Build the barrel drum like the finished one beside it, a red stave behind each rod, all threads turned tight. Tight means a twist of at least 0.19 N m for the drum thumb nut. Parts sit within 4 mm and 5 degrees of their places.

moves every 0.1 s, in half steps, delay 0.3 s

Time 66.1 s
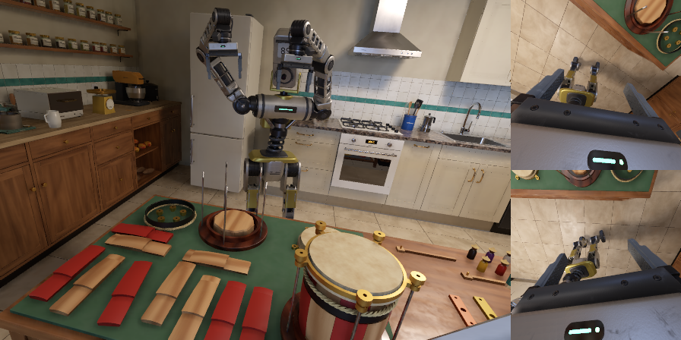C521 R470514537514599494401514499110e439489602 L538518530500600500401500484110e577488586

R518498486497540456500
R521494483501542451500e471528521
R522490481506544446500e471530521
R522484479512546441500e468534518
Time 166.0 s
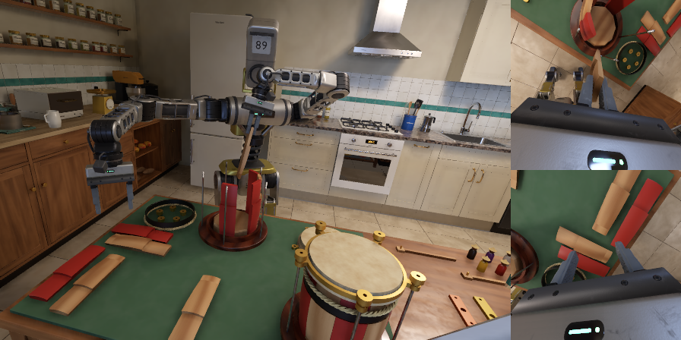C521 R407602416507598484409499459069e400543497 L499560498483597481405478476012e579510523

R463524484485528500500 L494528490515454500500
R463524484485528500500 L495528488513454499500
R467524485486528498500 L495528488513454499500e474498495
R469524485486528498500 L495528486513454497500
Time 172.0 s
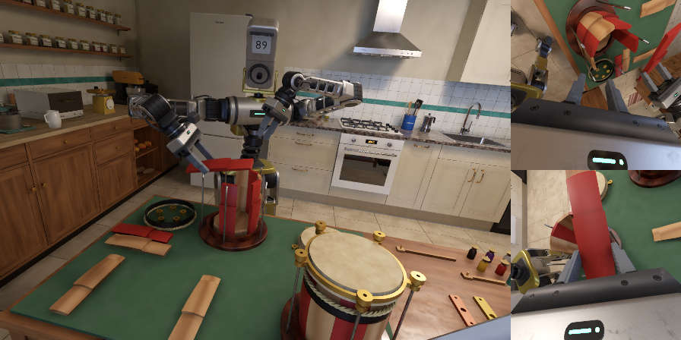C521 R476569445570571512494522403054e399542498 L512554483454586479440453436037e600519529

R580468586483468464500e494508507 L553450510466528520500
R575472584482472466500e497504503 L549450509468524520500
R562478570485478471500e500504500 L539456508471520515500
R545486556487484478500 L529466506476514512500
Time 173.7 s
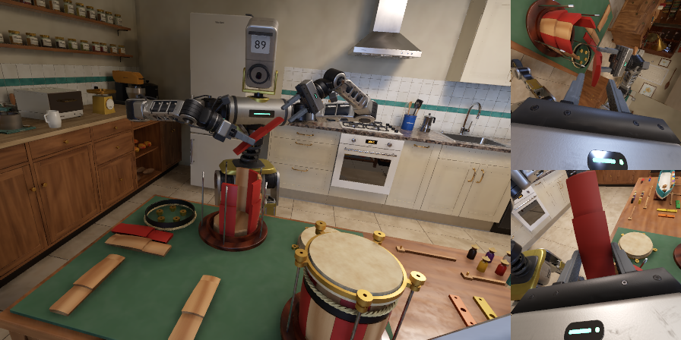C521 R496558475588542523528494404054e392545507 L525536485424560473441420487041e619534538

R499500502 L500498500 B500500450
B500500465
R502500501 B500500484
R504500499 L504500499
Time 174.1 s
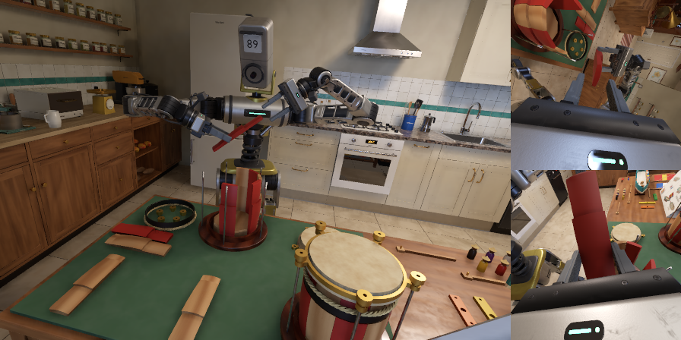C521 R478558478590542508511494401054e381545527 L508536483421560487440420497041e611533518

hold
hold
hold
L482512497
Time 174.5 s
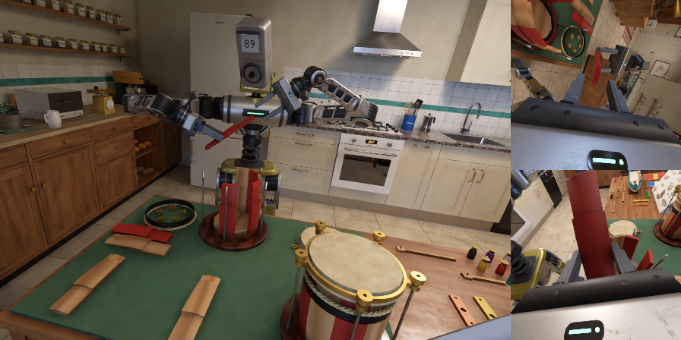C521 R476558479590542505509494401054e380545530 L506536483421560489440420499041e609533515

L466524495
L460528495
L464526496
L474520497
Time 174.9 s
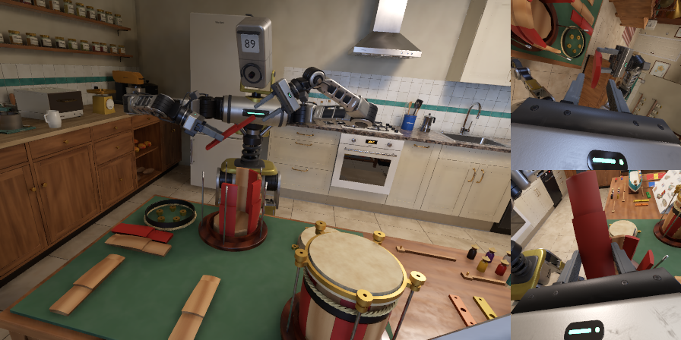C521 R476558479590542505509494401054e380545530 L502538482421560489440420499041e607534514

L484512498
L492506498
hold
L500500500
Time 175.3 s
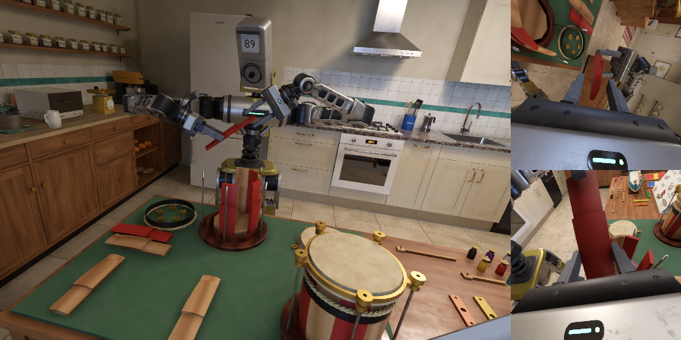C521 R476558479590542505509494401054e380545530 L496542481421560489440420499041e604535510

L500500500500502500460
hold
hold
hold
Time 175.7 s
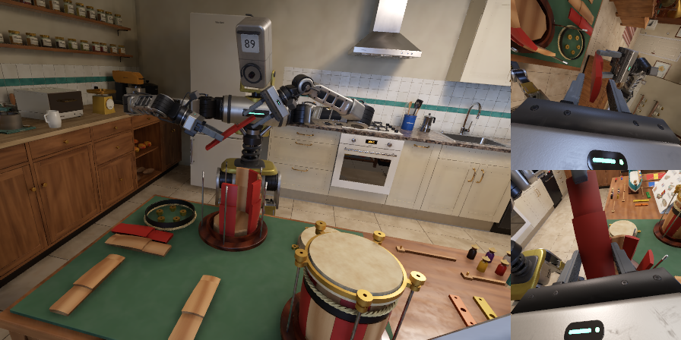C521 R476558479590542505509494401054e380545530 L496543481421560489440420499041e603535510

hold
hold
R500500500500500500521
hold
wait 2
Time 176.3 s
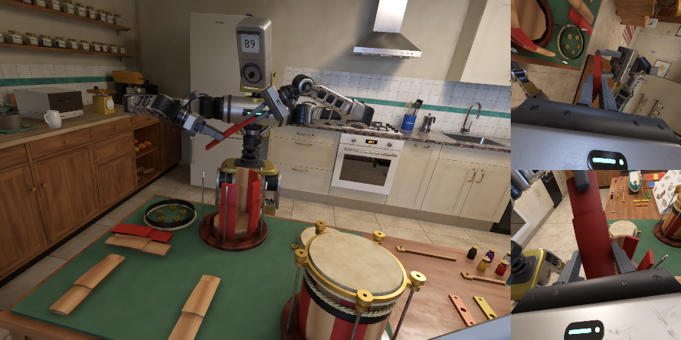C521 R476558479591542505509494401054e380545530 L496543481420560490440420500012e603535510

R494498500 L502498501
R482492499 L504500501
R469486498 L508502502
R463482500 L512506501
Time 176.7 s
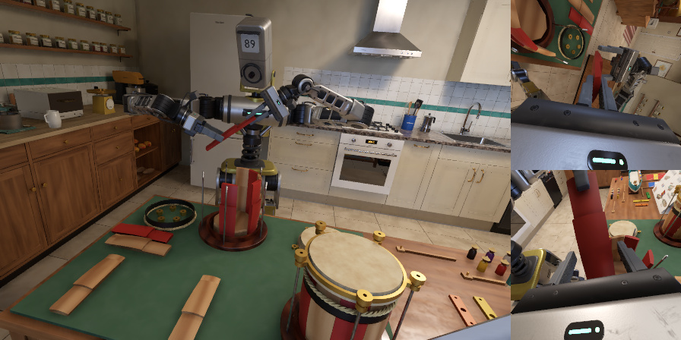C521 R476558479591542505509494401075e380545530 L496543481421560490440420500012e603535510

R457480499 L507512498497502497500
R454482496501502502500 L495520497493506488500
R454492488505508505500 L483524495488510482500
R460504479508514510500 L479524494488512482500
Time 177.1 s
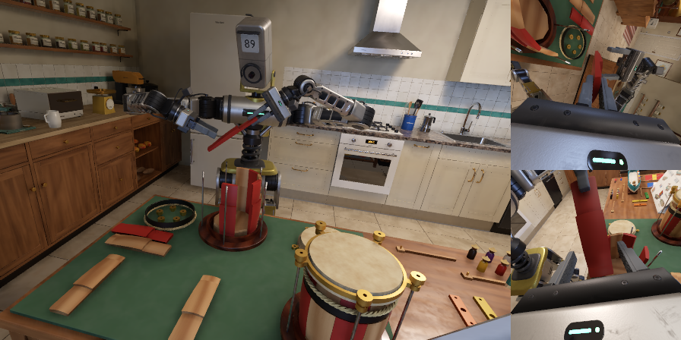C521 R468555478591542505509494401075e378545534 L498544481421561490439421501012e605536511

R459516466512522516500 L481524495490512483500
R449528451519532522500 L481524493490510483500
R437540435522540525500 L472530490489514478500
R430550423522548527500 L460542487487520472500e434474474
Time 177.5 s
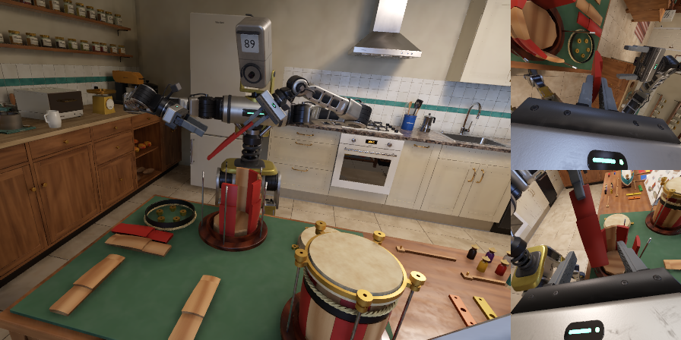C521 R459555474587549499499500400075e378545536 L494550480429570491429430512012e598533507

R430556415520552526497 L454550486484526467500e420474472
R433558411517552523500 L454550486485528465500
R435560412515552521500e511492474 L460542487487524470500
R438564413514552518500e515492469 L470532490492518477500
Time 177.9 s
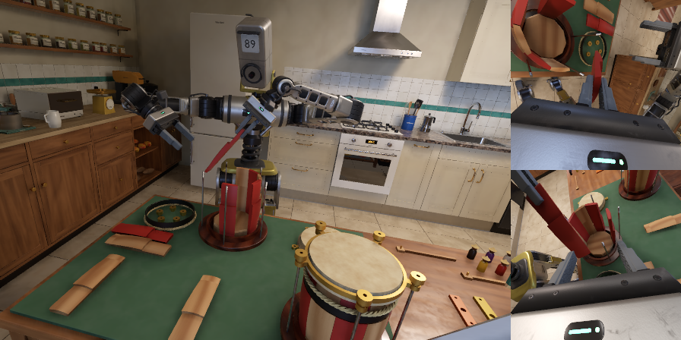C521 R445565458573565481465512407075e379544534 L486558477444582493420448528012e585529501

R441564412510552517500e518492463 L479524492494516484500
R445566413508554515500 L483522493494514484500
R447568413505554514500 L483520493496514484500
R446572417503554511500 L485522496496514484500
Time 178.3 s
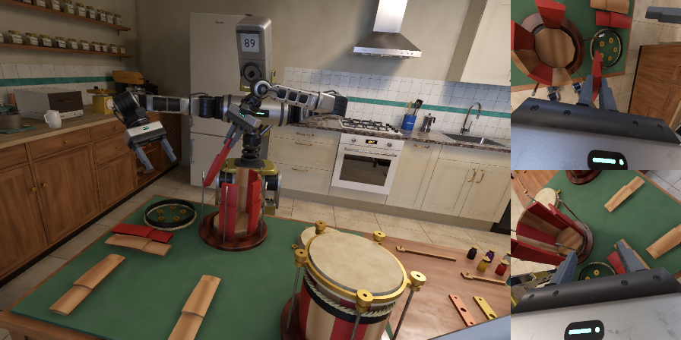C521 R432578439553577464432513428072e382543527 L480566475460591495417466544012e571527498

R448574418501554511497 L486522498496516484500
R450576418497556510500 L488520497496516484500
R452578423495556509500 L492520498498516483500
R451578427492556508500 L494520500498514483500
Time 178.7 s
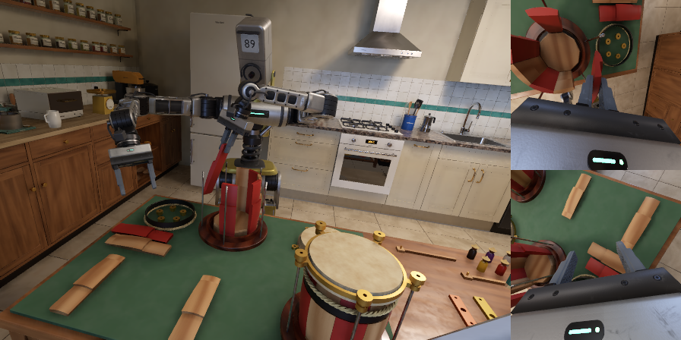C521 R421593420528582450408508461071e388544518 L476571474470595496419477554012e561527497

R457574435490552508500 L495518503498514485500
R466564449490546506500e549520455 L499518502498516485500
R475552462491536504500 L503518503500516485500
R482542474491524502500 L505516505500516484500
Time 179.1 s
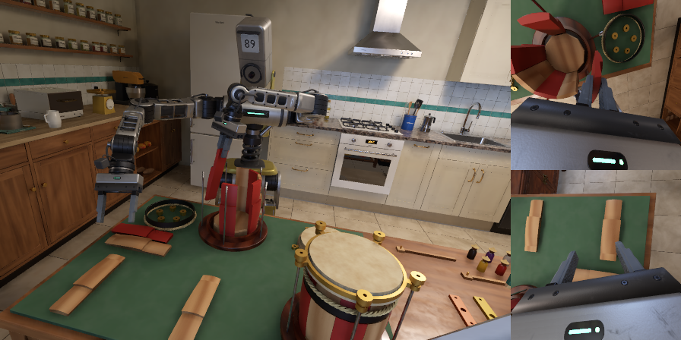C521 R411609405501580441400502500069e398549507 L475575474482598497423488563012e554527497

R489544487495514503500 L509516506500516484500
R495550495498508501500 L512516509501516482500
R501542498 L512514507502514486500
R500522500
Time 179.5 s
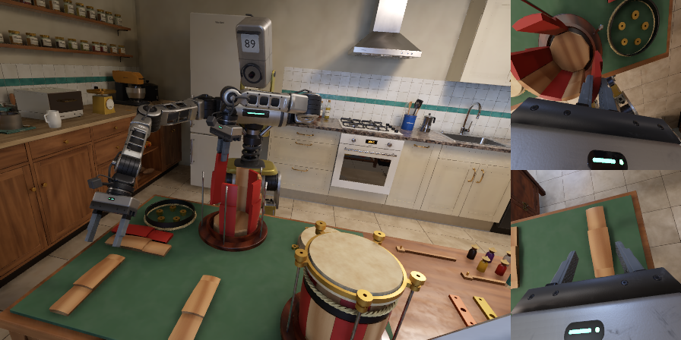C521 R406619399488577437402500519069e405554501 L476579475494600499430496572012e548528497

R500504500
hold
hold
hold
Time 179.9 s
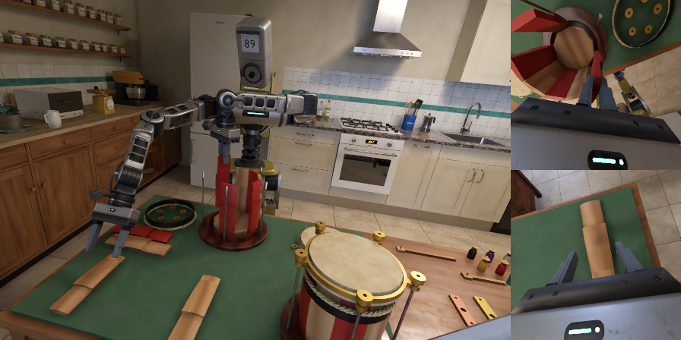C521 R406625399487577437402500521069e407557500 L477580476500600500435500576012e546528497

R498518499 L509506506500516500500
R498536499 L517512513500532500500
R498544499 L521514516500536500500
R498540499 L517514513500530500500e521500497
R498540499 L512518507500520500500
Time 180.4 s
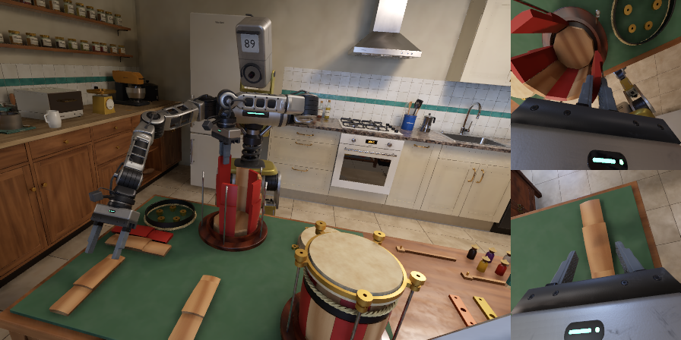C521 R406628399487577437402500521069e409559500 L479582477500600500444500583012e549529497

R500536500 L506524500500510500500
R500522500 L505528497500504500500
L502528499500502500500
L502528501500502500500
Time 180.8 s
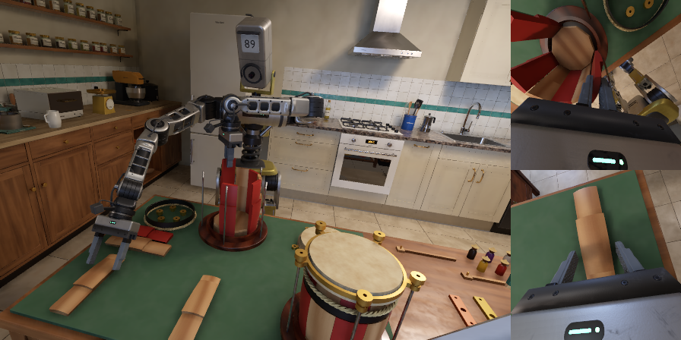C521 R406636398487577437402500521069e412564499 L482585479500600500457500590012e552530496

L502528501
L502518501500502500500
hold
hold
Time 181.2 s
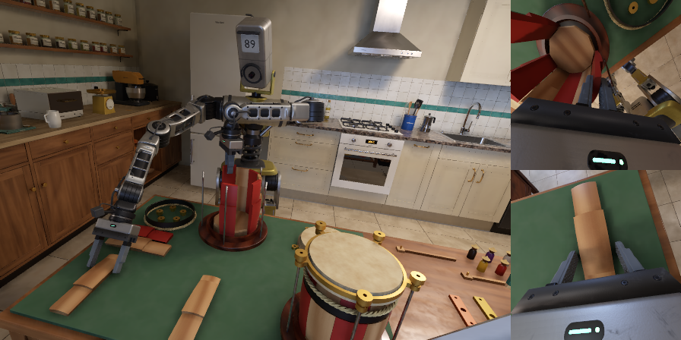C521 R406637398487577437402500521069e413566499 L483592479500600500459500591012e553534495

R502502501500500500460 L498500499500500500511
R502502501500500500460
R500502500500500500460
R500502500500500500490
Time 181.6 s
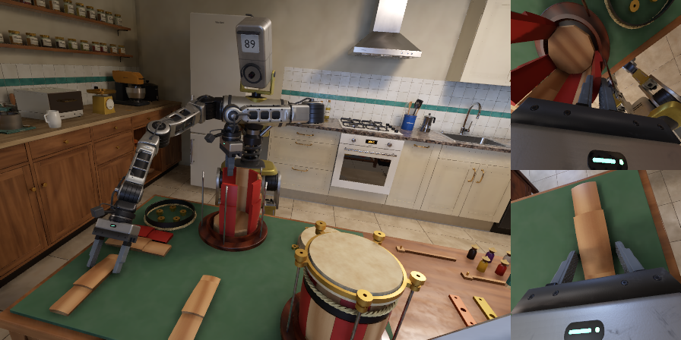C521 R406637398487577437402500521060e413566499 L483593479500600500460500592016e553534495

R500492500500500500490 L500484500
R500476500500500500490 L500454500
R499458498e483468502 L500436500499498502500
R498452499e481466503 L502440501499496504500
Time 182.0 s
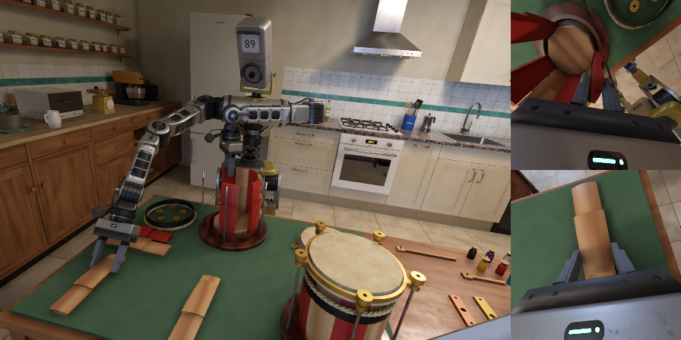C521 R406637399487577437402500521054e413565499 L482592479500600500460500592023e553534495

R504458501501496498500e480472507 L502454499498490508500
R505466503501492498500e479476509 L502464499495484511500
R511470507502488499500 L504470499496482515500
R513472512502484499500 L504474499496482515500
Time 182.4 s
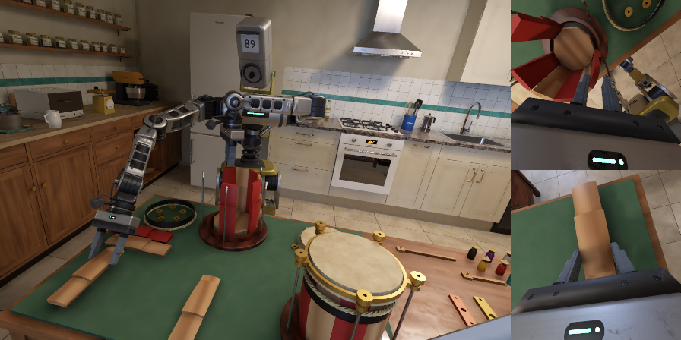C521 R406629399487577437402500520054e408559500 L483579479497600499456500590023e554528496

R521472514504478499500 L507476498496482515500
R526466519505470497500 L506476500496482515500
R533460525505464497500 L509474498497482518503e542490505
R539452531503460497500 L511476499497482518500e540490507
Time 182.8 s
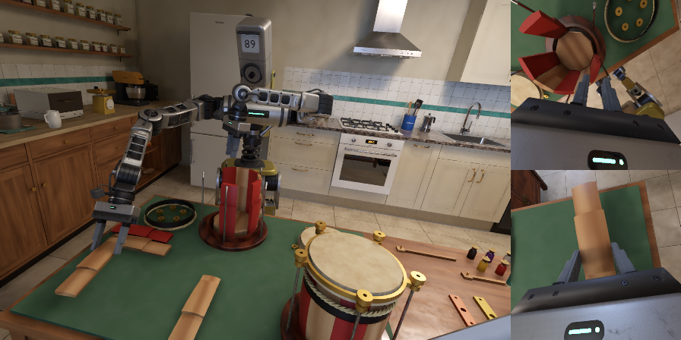C521 R409623401495578438400501508054e404555503 L484574478486599494445497583023e561526497

R545452535501458496500 L511478499498482516500e540494507
R546454537502456494500 L513478499500484516500e538498506
R545454539500456494500 L513476499499484518503
R547454540497456495500 L515478500499482518500
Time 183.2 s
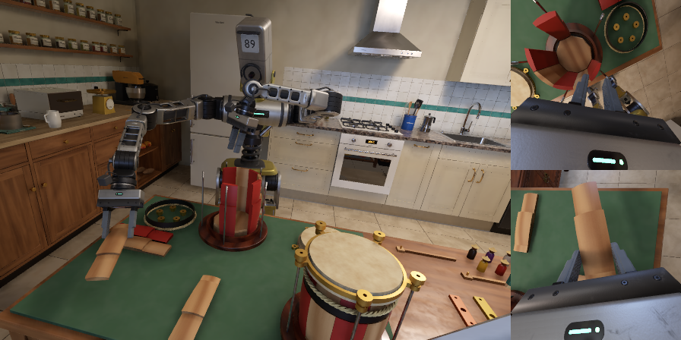C521 R417613408515580442402503480054e396552508 L486569478475596489435492575026e570524498

R549456542495456495500 L515478500500482516500
R551458543494456492500 L515478500502484517500
R552458545494456492500 L515478500501484519503
R552456545492458492500 L517480498501484519500
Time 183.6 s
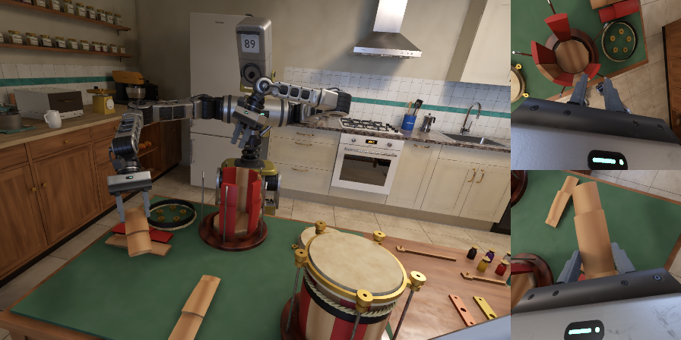C521 R427603416536578449414506449054e391550514 L489564478464592484427483567029e578524500

R554458546490458491500 L517480498503484519500
R553458548489458489500 L516480500503484519500
R552460547487460488500e490500514 L518480501504484518504
R552460547485462488500e490496516 L519480499504486518500
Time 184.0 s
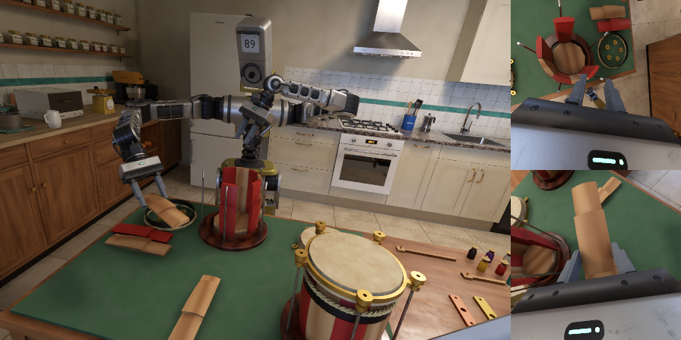C521 R438594426555573459435507425054e387551518 L492559478454587480423472557032e587526503

R552460547485462488500 L519480499503486519500
R552460547485462488500 L519480499505486520500
R552458547483464487500 L518480501505486520504
R551460549481466485500 L516480500505486520500
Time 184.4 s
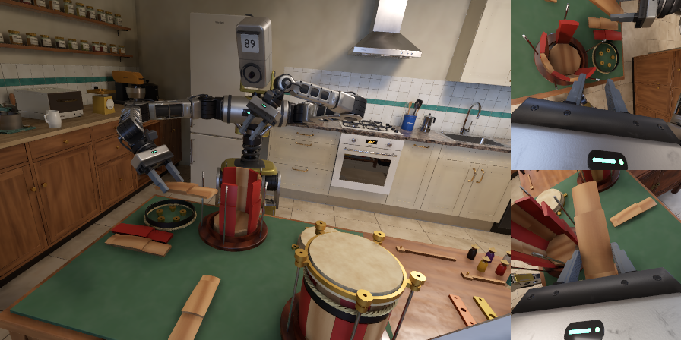C521 R449586437571563470460503409054e385551521 L496555478445580476422460548036e595528506

R551458549480466482500 L516480500505486520500
R551458549478466482500 L519478499505488520500
R551456549478466482500 L519478499507488520500
R551454549477468479500 L518480501507488519500
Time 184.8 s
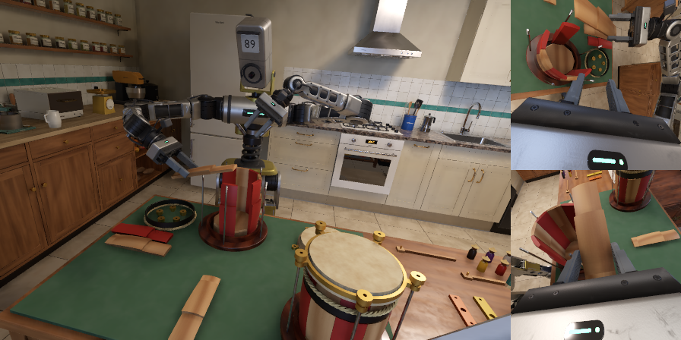C521 R459577447584552483484493401054e384553523 L500550478436572473424447538040e602531510

R548456546479470480500 L516478500507488520500e527508522
R542460542479474480500 L516478500507488520500e529506524
R536464537482478483500 L519476499509488521500
R530470529485482486500 L519474499508490523500
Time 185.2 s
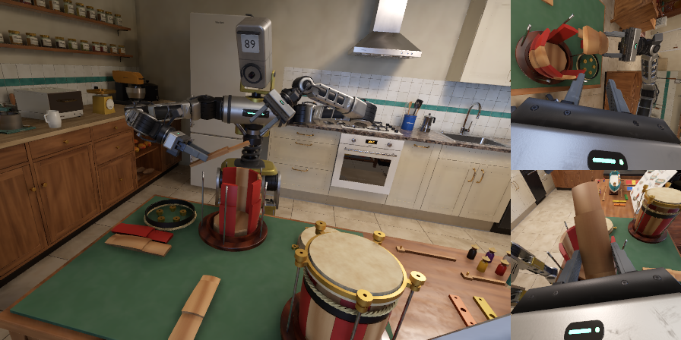C521 R470568458593537497506477403054e385555523 L503546478428563470430435529040e609533515

R520480518490488489500 L515478500507492519500
R508490508495494495500 L508490500504496509500
R499498502499498498500
L498500499
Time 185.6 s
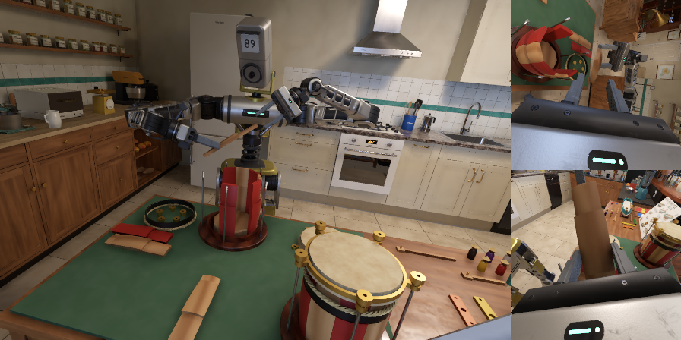C521 R476561464596527506515466407054e386557522 L507541478422553467439423520040e614536520

hold
hold
hold
L483510495
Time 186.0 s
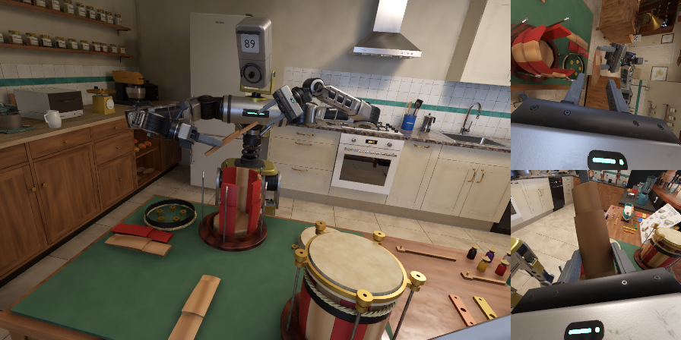C521 R476561465596526507516465408054e386557522 L507540478421552467440422519040e614536520

L466520489
R500500500 L459524485
L463524484
L474518489
L483512493
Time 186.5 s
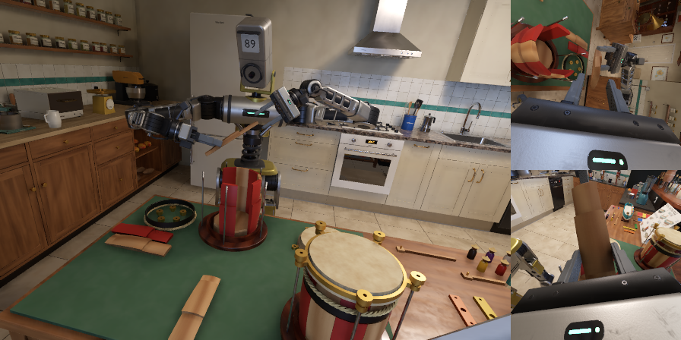C521 R476561465596526507516465408054e386557522 L503543476422553467440422520040e610536516

L491506495
L496502499
hold
L502498501500500500460
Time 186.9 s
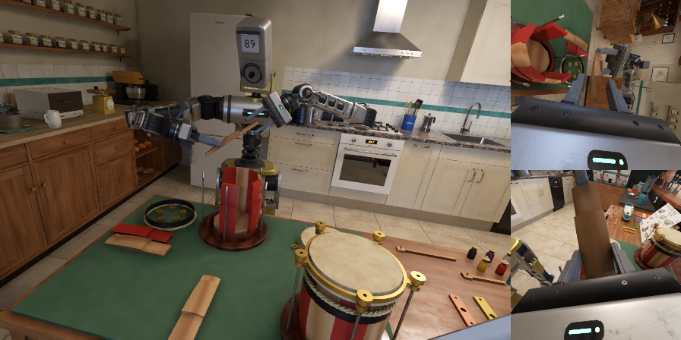C521 R476561465596526507516465408054e386557522 L498546474422552467440422519040e607537513

hold
L500500500
hold
hold
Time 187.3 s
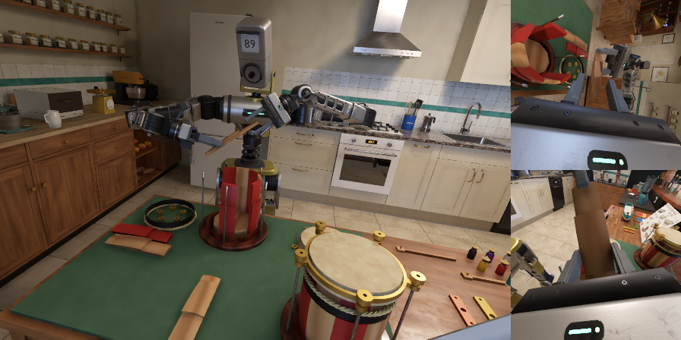C521 R476561465596526507516465408054e386557522 L498546474422552467440422519018e607537513

hold
R500500500500500500521
hold
hold
hold
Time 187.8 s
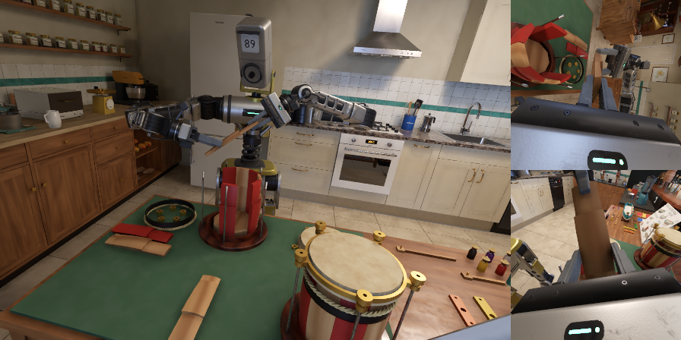C521 R476561465596526507516465408060e386557522 L498547474422552467440422519012e607537513

R494498500 L502498501
R482494499 L504500499
R468492497 L508502500
R459490497 L512502501
R455490498502500501500 L505496495499500498500
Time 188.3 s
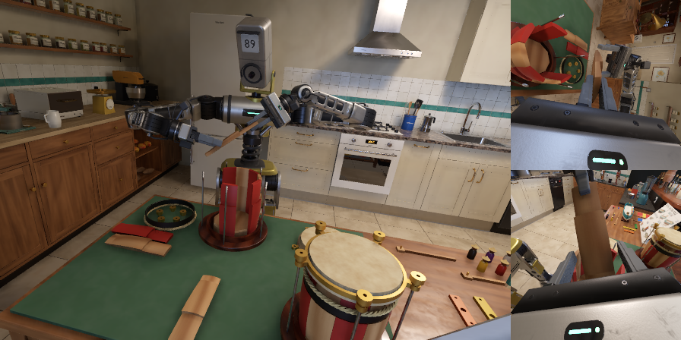C521 R475561465596526507516465408075e385557522 L498547474422553467440423519012e607537513

R451490497501500502500 L492488485500500492500
R450498493504502509500 L476482475504500485500
R452510487507504519500 L466482464504500478500e438452467
R447528480513506530500 L469486463505500474500
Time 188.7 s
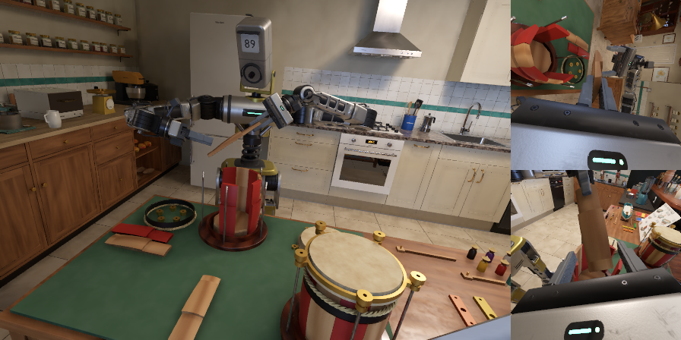C521 R466559464596526507516465408075e383556525 L499546473422554467439424520012e607536513

R434546468518508542500e510478478 L476492467504500476500
R423562454519512551497e517476467 L483500473506500479500
R419576447520514555500e523480461 L488506476503502482500
R420586443518518557500e526482457 L487514480503502480500
